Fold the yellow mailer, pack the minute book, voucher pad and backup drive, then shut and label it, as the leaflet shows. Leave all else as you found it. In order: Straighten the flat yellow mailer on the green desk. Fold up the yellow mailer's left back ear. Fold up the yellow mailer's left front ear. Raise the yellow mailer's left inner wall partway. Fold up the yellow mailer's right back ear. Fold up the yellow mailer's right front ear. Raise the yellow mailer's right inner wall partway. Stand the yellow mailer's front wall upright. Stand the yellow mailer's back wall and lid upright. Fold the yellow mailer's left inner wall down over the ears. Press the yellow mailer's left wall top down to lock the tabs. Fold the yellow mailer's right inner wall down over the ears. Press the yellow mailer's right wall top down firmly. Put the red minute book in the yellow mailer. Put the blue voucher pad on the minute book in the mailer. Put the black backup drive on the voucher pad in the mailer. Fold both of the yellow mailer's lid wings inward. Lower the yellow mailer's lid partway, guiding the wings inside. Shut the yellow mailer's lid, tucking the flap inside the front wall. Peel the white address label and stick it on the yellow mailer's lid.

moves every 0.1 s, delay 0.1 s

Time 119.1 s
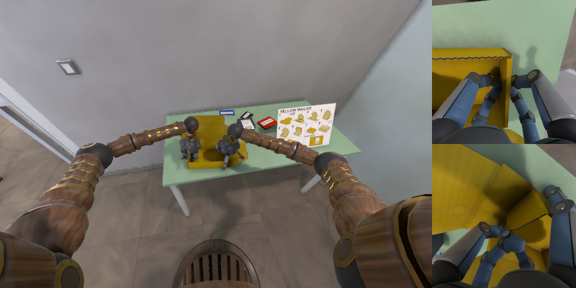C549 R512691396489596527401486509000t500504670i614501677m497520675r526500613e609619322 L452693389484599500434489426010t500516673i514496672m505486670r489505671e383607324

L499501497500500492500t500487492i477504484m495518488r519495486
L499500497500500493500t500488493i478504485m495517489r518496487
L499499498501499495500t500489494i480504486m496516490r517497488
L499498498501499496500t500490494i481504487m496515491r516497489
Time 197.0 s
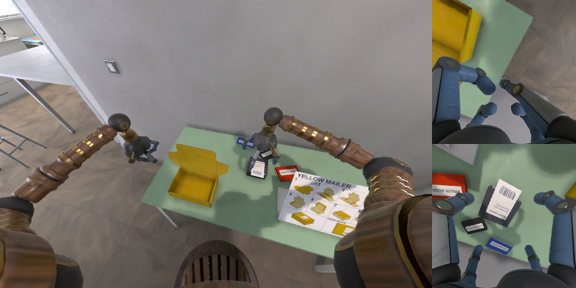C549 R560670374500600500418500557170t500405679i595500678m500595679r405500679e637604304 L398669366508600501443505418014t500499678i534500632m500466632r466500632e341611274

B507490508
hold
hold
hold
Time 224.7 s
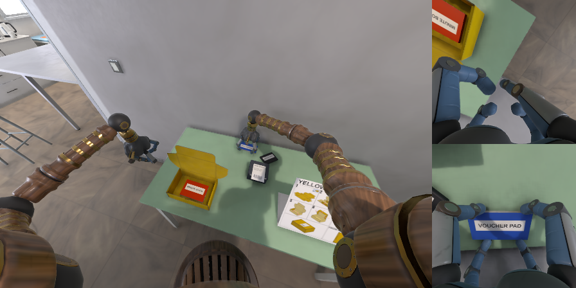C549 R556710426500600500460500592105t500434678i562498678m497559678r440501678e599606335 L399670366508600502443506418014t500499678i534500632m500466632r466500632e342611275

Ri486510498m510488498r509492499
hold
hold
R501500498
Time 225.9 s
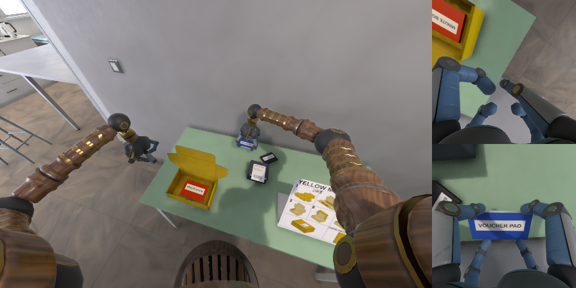C549 R552694421500600501460499592106t500434678i562499678m497559679r440500679e606599334 L398670366508600501443506418014t500499678i534500632m500466632r466500632e342611274

R472463470
R472463470e504486502
R472463470e502483504
R471463470
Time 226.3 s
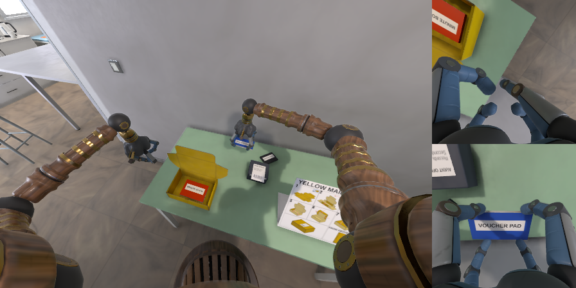C549 R540679409501600501459499591106t500434678i562499678m497559679r440500679e612593333 L398670366508600501443506418014t500499678i534500632m500466632r466500632e342611274

R471463470499499500500
R471463470
R471463470499499501500e494484507
R471464470
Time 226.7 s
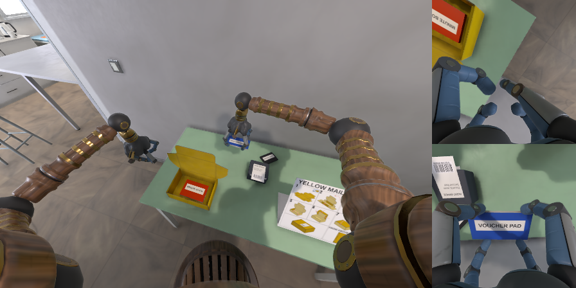C549 R528663396501600501459499591106t500434678i562499678m497559679r440500679e612586334 L398669366508600501443506418014t500499678i534500632m500466632r466500632e342611274

R472463470
R472463470
R471463470499499500500e484484511
R471463470e481482512
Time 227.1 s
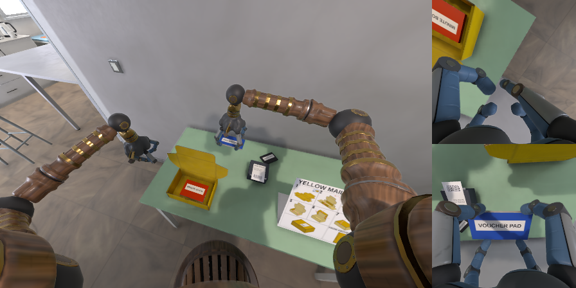C549 R515647384500600501458499591106t500434678i562499678m497559679r440500679e609579338 L399670366508600501443506418014t500499678i534500632m500466632r466500632e342611274

R472464470e482481511
R471465469
R471468469499499500500
R469475467
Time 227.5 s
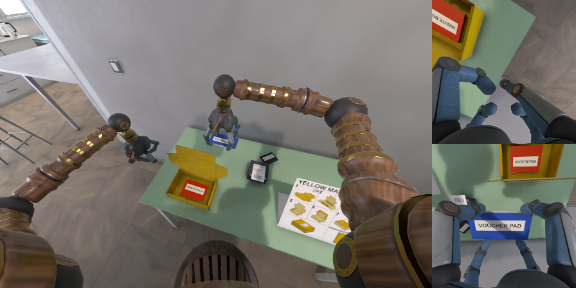C549 R502631371500600501457499590106t500434678i562499678m497559679r440500679e602571342 L399670366508600501443506418014t500499678i534500632m500466632r466500632e342611274

R466483464e473493511
R464492462e469495512
R464498461500499501500e466498510
R464504461e464504510
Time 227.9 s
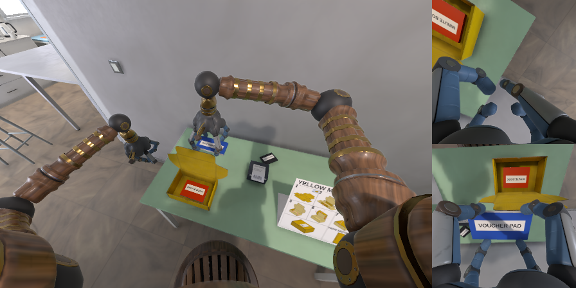C549 R487624356501600501457500590106t500434678i562499678m497559679r440500679e590567347 L398670366508600501443506418014t500499678i534500632m500466632r466500632e342612275

R465508463499499501500e463505508
R469519465499499500500e465513507
R473526470e468516504
R479538476e476524502
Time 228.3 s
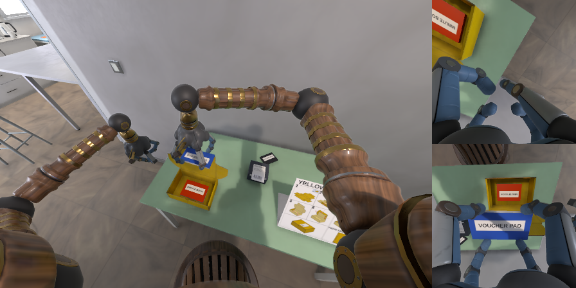C549 R472628340501600501456500590106t500434678i562499678m497559679r440500679e574568351 L399670366508600502443506418014t500499678i534500632m500466632r466500632e342611275

R485543483500499501500e484524500
R491550487e490530498
R493550491e492531496
R495552492e494532495
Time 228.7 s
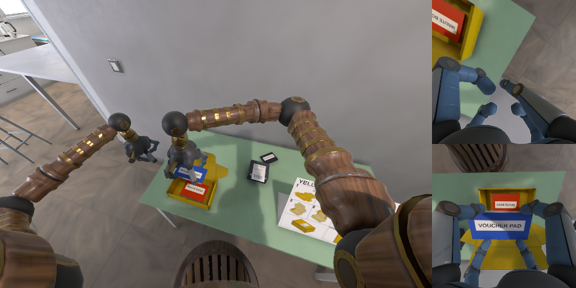C549 R464647332501600500455500589106t500434678i562499678m497559679r440500679e566579351 L399669366508600502443506418014t500499678i534500632m500466632r466500632e342611275

R495553492e494529495
R495550493e493528494
R496545493e494525494
R497534494e496519495
